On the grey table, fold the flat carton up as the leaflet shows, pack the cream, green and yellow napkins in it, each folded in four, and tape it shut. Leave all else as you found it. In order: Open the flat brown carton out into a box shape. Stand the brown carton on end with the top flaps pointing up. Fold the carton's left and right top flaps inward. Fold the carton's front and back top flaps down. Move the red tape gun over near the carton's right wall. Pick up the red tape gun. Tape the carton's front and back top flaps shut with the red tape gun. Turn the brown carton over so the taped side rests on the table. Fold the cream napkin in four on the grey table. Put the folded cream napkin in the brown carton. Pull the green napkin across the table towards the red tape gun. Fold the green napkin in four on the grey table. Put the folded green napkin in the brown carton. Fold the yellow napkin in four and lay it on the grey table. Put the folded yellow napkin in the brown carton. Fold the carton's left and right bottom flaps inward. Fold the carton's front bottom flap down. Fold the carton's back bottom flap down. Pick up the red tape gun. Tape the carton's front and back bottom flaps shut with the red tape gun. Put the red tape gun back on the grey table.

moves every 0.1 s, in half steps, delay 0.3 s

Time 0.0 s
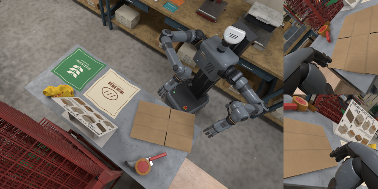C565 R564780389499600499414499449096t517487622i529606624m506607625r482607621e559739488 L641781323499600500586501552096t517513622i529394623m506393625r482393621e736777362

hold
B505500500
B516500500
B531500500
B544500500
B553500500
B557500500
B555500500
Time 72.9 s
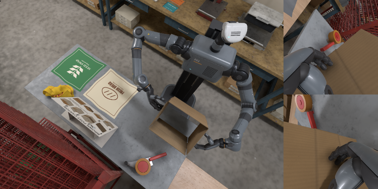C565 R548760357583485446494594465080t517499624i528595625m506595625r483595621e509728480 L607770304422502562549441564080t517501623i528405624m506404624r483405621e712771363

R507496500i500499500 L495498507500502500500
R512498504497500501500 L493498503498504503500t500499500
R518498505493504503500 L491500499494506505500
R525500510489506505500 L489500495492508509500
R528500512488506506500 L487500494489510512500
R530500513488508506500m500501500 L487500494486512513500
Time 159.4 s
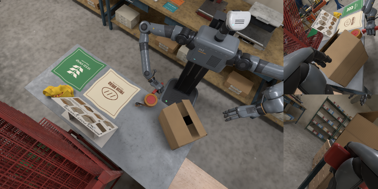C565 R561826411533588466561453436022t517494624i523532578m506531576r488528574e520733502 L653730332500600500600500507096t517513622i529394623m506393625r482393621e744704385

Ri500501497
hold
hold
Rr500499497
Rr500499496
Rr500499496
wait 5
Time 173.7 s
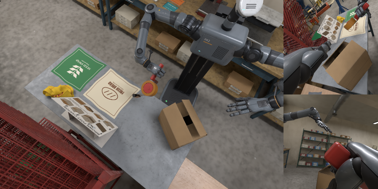C565 R554748410579557478525437427010t519507623i524534576m506532575r488528573e529712517 L652707332499600500600501507027t558397573i533360600m506347601r478355597e745681385

R489436488506502470500 L499502502
R491430484505502472500e518554491 L499502502
R493418478505500472500e518562481 L497502501501500503500
R496410468504500473500e513560470 L497506501
R501410460504500476500e508556460 L497506501
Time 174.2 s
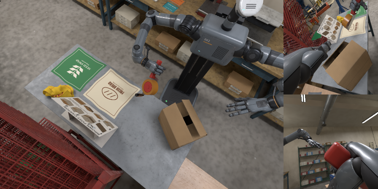C565 R551730406593531480504438422011t519507623i524534576m506532575r488528572e533725516 L652707333499600500600501507027t558397573i533360600m506347601r478355597e744681385

R505412455504500476500e505554450 L497504501499498502500
R508416450504502476500e504552442 L496504502
R512418447503502478500e503548436 L496504502
R514422444503502478500e503544429 L496502502
R519426438504500476500e505540423 L496504502
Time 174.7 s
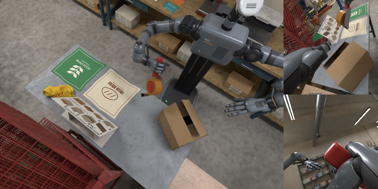C565 R552706395598508482489444418011t519507623i524534576m506532575r488527572e535740504 L650709333498600500600502508027t558397573i533360600m506347601r478355597e745681385

R522430433504502476500e504532420 L494506501499498502500
R527438426505502475500e493514429 L494508501
R530448421505502472500 L493508503
R532464418508502478500 L491508503501498503500
R537478414511502488500 L488510504499498504500
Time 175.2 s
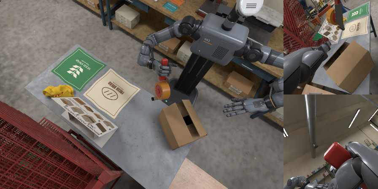C565 R557686378597486481477453415011t519507623i524535576m506532575r488527572e535748483 L649710333497600499600503509027t558397573i533360600m506347601r478355597e745681385

R541488412514504497500 L488514504499498504500
R547490411514504505500 L487514505499498504500
R550492410513502506500e462434439 L487516505499496504500
R553494413513502506500e467430438 L485516504499496504500i500500499
R552496414513504506500 L483516503499498504500
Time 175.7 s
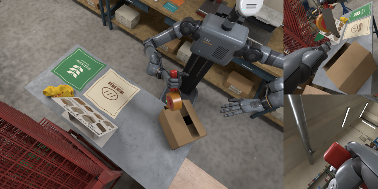C565 R567679355595478479472465410011t519507623i524535576m506532575r488527571e527740466 L645713334494600499599506511027t558397573i533360600m506347601r478355597e745682384

R553496415512504508500 L482516505499498504500i500500499
R553498415512504508500 L481518506498498503500i501496495
R553498415512504508500 L479520505498498503500
R552498417512502508500 L478520504498496506500
R554498418513502509500 L478522507
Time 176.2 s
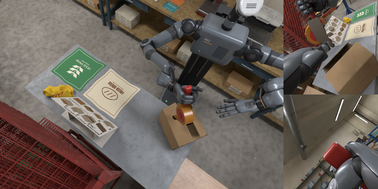C565 R581677334596484477474473407011t519507623i524535576m506532575r488528571e523726451 L641718334491600498599509514026t558397573i533362603m506347601r478355597e745683384

R557500418514504507500 L475526507499496504500
R555500417514504507500 L470530508498496506500
R554506418513504509500 L464534509497496508500
R554512418512504508500 L462536510498494511500
R553520420510504507500e563464434 L457542509498492511500
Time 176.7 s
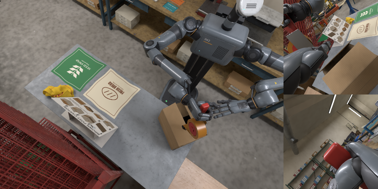C565 R597676312597491476475483405011t519507623i524535576m506532575r488528572e526707431 L634724336487599497598513517027t558397573i533361601m506347601r478355597e744688381

R555526421510502507500e573480436 L453546511498492511500
R553532423510502507500 L448550512498494511500
R551542426510504507500 L444556515498494511500
R540554442510504507500 L438562516496492512500
R525566464510504507500 L434566515495490514500
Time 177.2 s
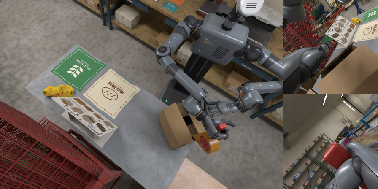C565 R613681290597497475475492403011t519507623i524534576m506532575r488528572e543698412 L622736338479598494595522522027t558397573i533360601m506347601r478355597e741698376

R507578483508502506500 L431566518495488514500
R496590499504502505500 L431564518495490514500
R490586510 L447554514495492511500
R493570514e489540512 L462540510497494508500
R495550514e490528510 L478524507498496506500
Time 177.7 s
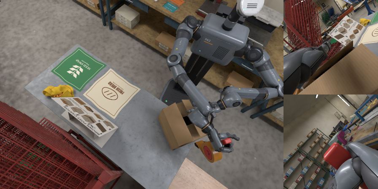C565 R621701280597503474474499403011t519507623i524534576m506532575r488528572e561706403 L603754342468594489589534530027t558397573i533360601m506347601r478355597e727728373

R496536512502500501500e492520509 L488514504498496506500
R499520509e494510505 L493508503
Re496502502
hold
hold
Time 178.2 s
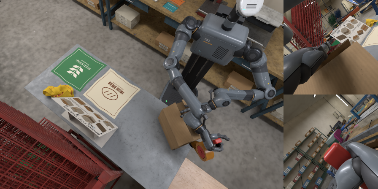C565 R620715283596503474474500403011t519507623i524534576m506533575r488528572e559715406 L596761343463592486586539533027t558397573i533360600m506347601r478355597e722739376

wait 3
R499496504 L501498503
R499496504502500501500
hold
hold
L503506502
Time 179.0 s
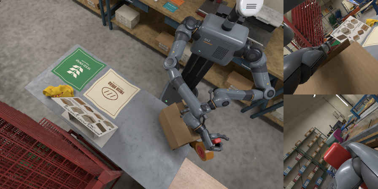C565 R620715283596503474474500403011t519507623i524534576m506533575r488528572e558715406 L596761343463592486586540533027t558397573i533360600m506347601r478355597e722739376

R499500502 L503512502
R498504503499498502500 L502520504
R497504505 L502524504
R498504506498496499500 L503526502
R497504505 L505528503i500497496
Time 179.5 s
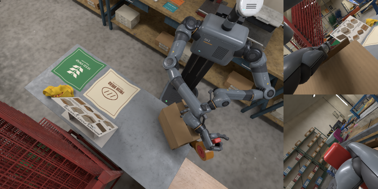C565 R620715283597503474474500403011t519507623i524534576m506533575r488528572e558716407 L596763343463592486586540533027t558397573i533360600m506347601r478355597e722740377

R498506503500498500500 L505530503
R498502503498498499500 L503530502t502501500i500498496
R499504504498496499500 L503532502i500498496
R498504503 L505532503t503501501i500498496
R498504503499498502500 L503530502t503501501i500498496
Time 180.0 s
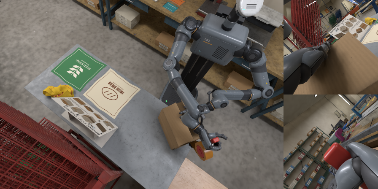C565 R619717284597501477477499403011t519507623i524534576m506533575r488528572e560720407 L597769343462592486586540533027t558397573i533359599m506347601r478355597e723743381

R498506503497498501500 L503532502t501500501i500502501
R498504503 L503530502t496499500i500503501
R498502503500498500500 L503524502t497499500i500500497
R499500502499498502500 L503518502t496498500i500501498
R501500503499498502500 L502514501t498499500i500498496
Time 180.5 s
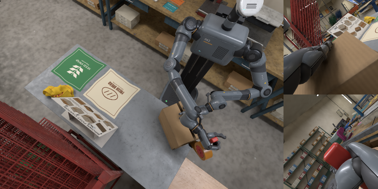C565 R619718285598499479479498402011t519507623i524534576m506533575r488528572e561722408 L598777344462591486585540533029t561398574i533357597m506347601r478355597e723746384

Lt498499500i500500499
R500498500 Lt498499500
Li500499500r500502502
Li500501504m500501502
L503506499i500499501r500503503
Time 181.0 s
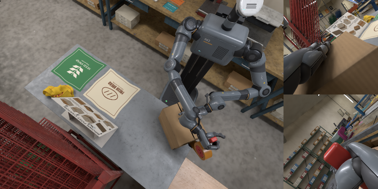C565 R619719286598499480480498402011t519507623i524534576m506533575r488528572e562722408 L598779344462591486585541533029t558397574i534356592m506346600r478354595e723747385

L503510499i500502504
L503512499t500500501i500501502r500503503
R499498502 L502514501i500502503
R501498503 L502516501i500501501r500503503
R499498504 L502514501i500502502m500501501r500503504
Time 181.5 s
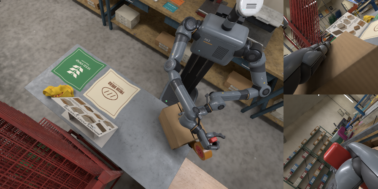C565 R618719286598499480480498402011t519507623i524534576m506533575r488528572e562722408 L598780344462591486585541532029t557396574i534356595m506346601r478355596e723747385

R499498509 L502512501t501500500r500502503
R497498508 Lt500500499m500501500r500503504
R497500508 Lt501500500m500500499r500502502
R498500506 Lt499500500m500501500
R498498506 Lt500500501
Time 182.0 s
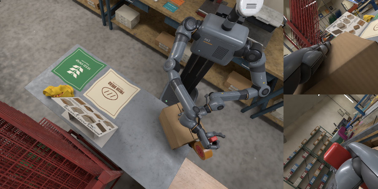C565 R618719287598499480480497402011t519507623i524534576m506533575r488528572e560723409 L598781344462591486585541532028t558397574i533357596m506347601r478356597e723748386

R498496506
R498498506 Lt501501500m500499500
Lr500501502
R501498503 Lt500500499m500500501
Lt499500499m500501501
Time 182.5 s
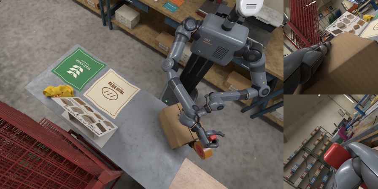C565 R618719288598499480480497402011t519507623i524534576m506533575r488528572e558724410 L598781344462591486585541532028t558397574i533357596m506347601r478356597e723747386

Lt502501499r500503503
L500506500t503501500r500504504
Lt505502500r500503503
Lt498499501r500501501
hold
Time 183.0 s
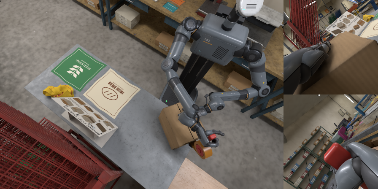C565 R618719289598498481481497402011t519507623i524534576m506533575r488528572e558724410 L598782344462591485585541532029t558397573i533357596m506347601r478356598e723748386

R498500499
Lt501500500r500501501
Lt498499500
Li500502502m500501501
Lt499500500
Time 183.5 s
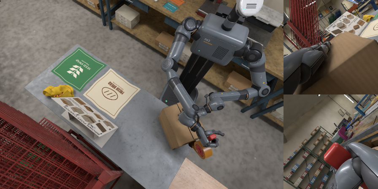C565 R618719289598498480480497402011t519507623i524534576m506533575r488528572e558724410 L598782344462591486585541532028t558397574i533357596m506347601r478356597e723747386

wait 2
R499498502 L502508501t498499501
L502510501
R498500503 L502512501
R497500505503500502500 L500512500t499500500
R497500505 Lm500501502
R499498504
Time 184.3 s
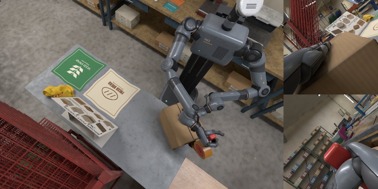C565 R618719289598498481481497402011t519507623i524534576m506533575r488528572e557724410 L598782344462591486585541532028t557397574i533357596m506347601r478356597e723748386

R499500504 Lm500502502
R498500503503500502500 Lt498499500
R498500503 Lt500500501
Lt498499500
Lt499500500
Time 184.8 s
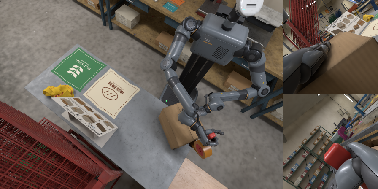C565 R617719290598499481481498402011t519507623i524534576m506533575r488529572e556724411 L598783344462591486585541532028t557397574i533357596m506347601r478356597e723748386

hold
Lm500502502
hold
Lt498499500
R499500497505502503500
R499502497507502505500e490480493 Li500501502
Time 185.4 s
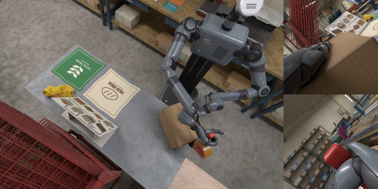C565 R617719291598499481481498402011t519507623i524534576m506533575r488529572e555724412 L598783344462591486585541532028t557397574i533358596m506347601r478356597e723748386

R498502496507500505500e493478493 Lt499500500
R499502494508500506500e496478492 Lt500500501m500502503
R499502494509500504500e496478492
R499502494509500504500 Li500503503
R499502494508500506500 Lm500502502
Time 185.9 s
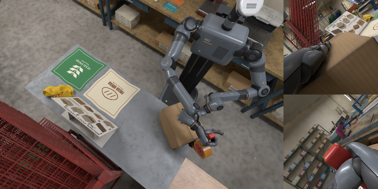C565 R617720290598501481481501402011t519507623i524534575m506533575r488529572e554722411 L598783344462591486585541532028t557396574i533357597m506347601r478356597e723748386

R501502496507500505500 Lm500501501
R499502497507502505500 Li500500501m500501501r500501500
Lt500500499
R498498499
Li500500499
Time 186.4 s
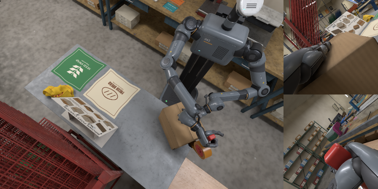C565 R618721289598504481481506402011t519507623i524534575m506533575r488529572e555719410 L598783344462591486585541532028t558397574i533358597m506347602r478356598e723748386

Lt499500500i500501500m500502502r500499500
L502506501i500500499
R497498501503500502500 Li500501501r500500501
R497496501 Lt500500501i500502503
R500492500
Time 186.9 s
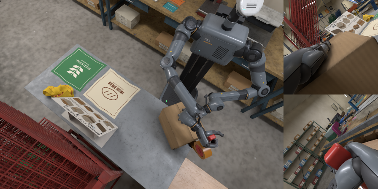C565 R618721288598505480480507402011t519507623i524534575m506533575r488529572e554718410 L598783344462591486585541532028t557397573i533357596m506347601r478355596e723748386

R500490500e492482497 Li500501502r500501500
R497488501e491480496 Lt500501500
R497488501505500503500e491482499 Lr500501500
R499486502e492482497 Li500502502r500501502
R499486502e492482497 Lt499499500i499503503
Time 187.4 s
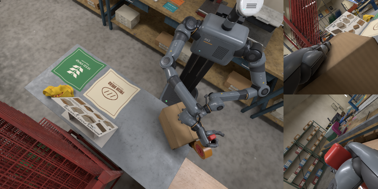C565 R617719289598505480480507402011t519507623i524534575m506533575r488529572e553717409 L598783344462591486585541532028t557397574i533357596m506347601r478356596e723748386

R499488502e492482497 Lt498499500i500502502
R497490501e492480497 Lt497499500i500501500r500500501
R497492501e492480497 Lt496499500
R497494501e495486497 Li500501501m500503503r500500499
Re497490498
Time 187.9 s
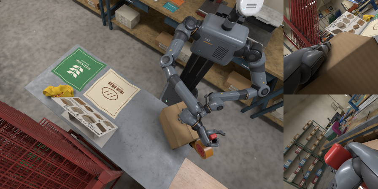C565 R617716289598505481480508402011t519507623i524534575m506533575r488529572e552714409 L598783344462591486585541532028t557397574i533358597m506347601r478356597e723748386

Lt497499500r500500499
R500498500 Lr500500501
Lt497499500r500500501
Lt497499500m500503504
R499502497505500503500 Lt497499500r500499499
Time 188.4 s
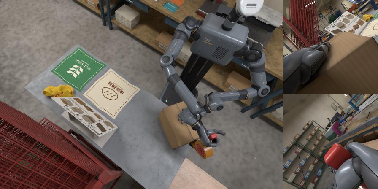C565 R617716289598505481480508402011t519507623i524534575m506533575r488529572e552714409 L598783344462591486585541532027t555396574i533357596m506347601r478355596e723748386

R501508496 Lt497499500m500503503r500501500
R503514492507500505500 L503508499t497499500r500500499
R502520489508500506500 Lt497499500r500500499
R502520489e514494490 L501510498r500500499
R502520489507502505500e512492489 Lm500503504r500500501
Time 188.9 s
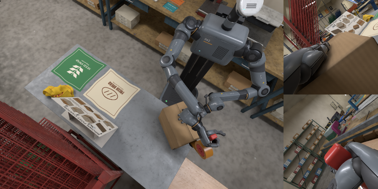C565 R618718288598506481480510402011t519507623i524534575m506533575r488529573e553714408 L598783344462591486585541532027t554396574i533357596m506347601r478356597e723748386

R501518491509502504500e507488493 L503510499
R499512494509500504500e505486493
R498508496509500504500e501482496 Lr500501500
R497504498508500506500e496478495 Lr500503503
R498504499510500507500e496478495 Lt497500501r500502501
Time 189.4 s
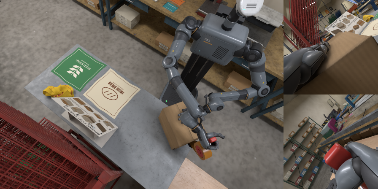C565 R619723286598509481480514403011t519507623i524534575m506533575r488529573e557714407 L598783344461591486585541532027t553395574i533357596m506347601r478355596e723748386

R498504499511502505500 Lr500501500
R498504499509502504500
R498504499 Lt498499500r500501501
R498502499507500505500 Lt498499500
hold
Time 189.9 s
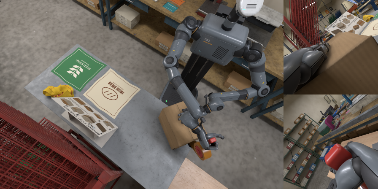C565 R618724285598512482480518404011t518506623i524534575m506533576r488529573e557712406 L598783344461591485585541532027t553396574i533357596m506347601r478356596e723748386

hold
R497498501 Lt499500499i500501502r500501502
R497494501 Lm500504504
R497490501 Lt499499499
R497488501 Lt498499500i499504504r500500501
R497486501 Li499505505
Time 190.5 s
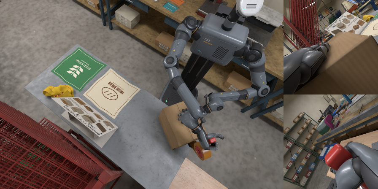C565 R618724285598512482480519404011t518506623i524534575m506533576r488530573e557711406 L598783344461591485585541532027t553395574i533357596m506347601r478356597e723748386

R497486501 Li499504504r500499500
R496486499e493476500 Lt499500500i500501501r500501501
R496486499e494476498
R496486499e494476498
R497488501e495478497 L502510501t499500501r500500499
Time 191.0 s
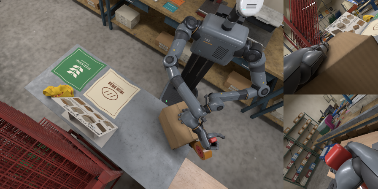C565 R618721286598512482480519404011t518506623i524534575m506533576r488530573e556709406 L598783344461591485585542532026t552395574i533358597m506347601r478355597e723748386

R497492501e496480495 Lr500501500
R497494501e496484499 Lr500500499
Re497484498
Lr500499498
Lr500499498
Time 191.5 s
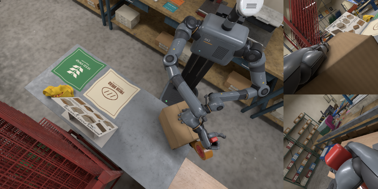C565 R618718286598512482480519404011t518506623i524534575m506533576r488530573e555708406 L598783344461591485585542532026t552395574i533357596m506347601r478356598e723748386

Lt499500499r500499497
R498500499 Lt500500499r500499497
R501506496509502504500 Lr500499497
R503512492511502505500 L502512501t499499500r500500497
R504518488513500506500 Lm500503504r500498495
R503522485513500506500 Lr500498494
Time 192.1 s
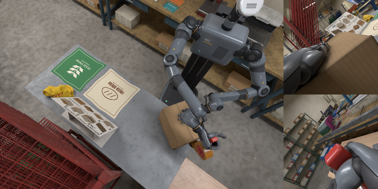C565 R618719285598512482480520404011t518506623i524534575m506534576r488530573e556708406 L598783344461591485585542532026t552395574i533357596m506347601r478356597e723748386

R501522484514502507500 L503512499r500499499
R500520486514502507500 Lt501501500r500501503
R499514494 L500512500t502501500m500503504r500504506
R496508502511502505500 Lr500502503
R494506505 L502512501t503501500i499503503m500503503
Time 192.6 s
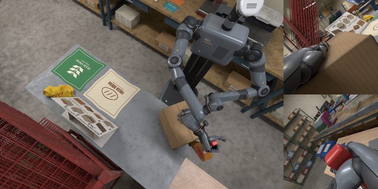C565 R620724282597516483480525405012t518506623i524534575m506534576r488530574e562707403 L598783344461591485585542532027t552395574i533357596m506346601r478354593e723748387

R492504504511502505500 Lm500504504r500501502
R492506504 Lt502501500m500505505
Lt500501501m500504504
R496502502 Lt500500501m500504505
R496496502 L503514499m500503503
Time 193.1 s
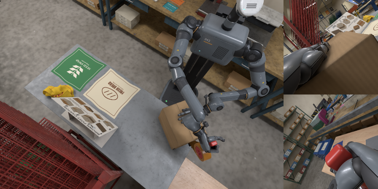C565 R619726282597518484479528406012t517505623i524534575m506534576r488530574e562707403 L598783344460591485585542532027t553395574i533357596m506347602r478355596e723748387

R496492502 Lt499500500i499503503m500503502
R496488499 Lt500500499m500503502
R496486499 Lt498500500m500503502
R496486499 Lt498499500i499503503m500503501
R496488499 Li499503504
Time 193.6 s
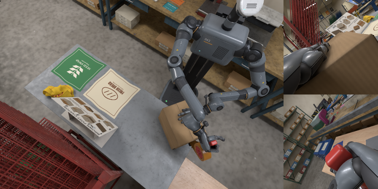C565 R619724283597517484479527406013t517505623i524534575m506534576r488530575e561707403 L598783344460590485585543532026t553396574i533358597m506347602r478356597e723749387

R497490501 Li499503504m500502500
Li499503504m500504502
Lt499500500i499503503
R494498501 Lm500503502
Lm500502502
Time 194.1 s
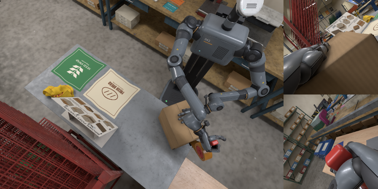C565 R619722283597517484479527406013t517505623i524534575m506534576r488530575e561705403 L598783344460591485585542532026t553395574i533357596m506347600r478355597e723748387

R497498501510500507500 Li499503504
R504496508509494508500 Lt498499500m500503504
R511492515506490509500e498480499 Li499503504r500502502
R505488513e491478503
R495482511505498506500e484478506 Lt499500500m500503505
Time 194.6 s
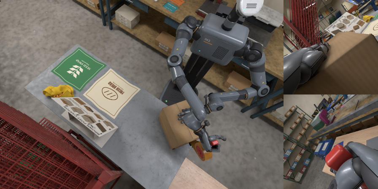C565 R620721283597518486481527406013t517505623i524534575m506534576r488530575e561705403 L598784344461591485585542532026t553395574i533357596m506348599r478355596e723748387

R491480513504500505500e477478506 Lt500501500
R489478516502502501500e465482515
R487476523500502500500e460486516 Lt499500500m500504505r500502502
R483476527497502501500e454490524 Lt499499500
R481478531496502499500e454492524
